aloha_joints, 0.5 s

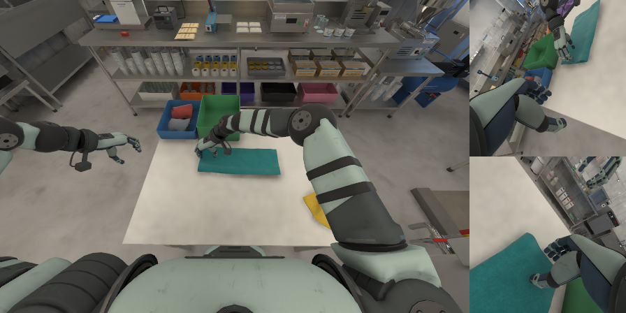R joints 105 -7 41 67 2 -31 -77, 513 121 837, -1 0 -100, -1 100 0, 48, tips 13 9 105, 17 69 105, 3 70 105, -11 70 102. L joints 127 87 69 112 67 -14 -96, 431 365 963, 0 0 -100, -81 59 0, 50, tips 13 -8 104, 18 -71 106, 4 -71 105, -10 -71 102. Torso joints 690. Base. Head 0 56. Camera 125 3 1411, 56 0 -83, 0 -100 0
[2.217, 1.523, 1.208, 1.952, 1.176, -0.241, -1.672, 0.62, 0.013, -0.008, 0.104, 0.018, -0.071, 0.106, 0.004, -0.071, 0.105, -0.010, -0.071, 0.102, 1.830, -0.118, 0.708, 1.169, 0.031, -0.541, -1.336, 0.59, 0.013, 0.009, 0.105, 0.017, 0.069, 0.105, 0.003, 0.070, 0.105, -0.011, 0.070, 0.102, 0.690, 0.000, 0.000, 0.000, 0.000, 0.978]

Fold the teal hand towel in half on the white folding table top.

[2.217, 1.523, 1.208, 1.952, 1.176, -0.241, -1.672, 0.62, 0.013, -0.008, 0.104, 0.018, -0.071, 0.106, 0.004, -0.071, 0.105, -0.010, -0.071, 0.102, 1.798, -0.122, 0.689, 1.163, 0.019, -0.514, -1.353, 0.59, 0.012, 0.009, 0.105, 0.017, 0.069, 0.105, 0.003, 0.070, 0.105, -0.011, 0.071, 0.102, 0.690, 0.000, 0.000, 0.000, 0.000, 0.978]
